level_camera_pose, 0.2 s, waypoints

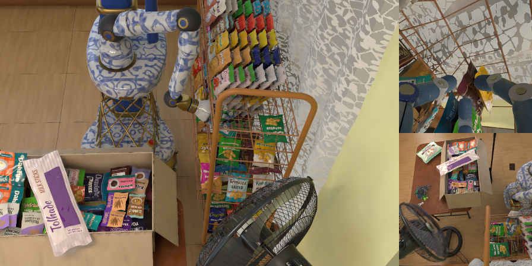R 185 1576 1286, 92 37 -10, 15 -58 -80, 26, tips 0 -21 146, 18 11 147, -19 10 146. Camera 1638, 3 79 61, 100 -4 0
R546894572592537490515442420026t500500500i500500500m500500500

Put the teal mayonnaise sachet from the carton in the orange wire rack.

R546892572596527496513442420026t500499500
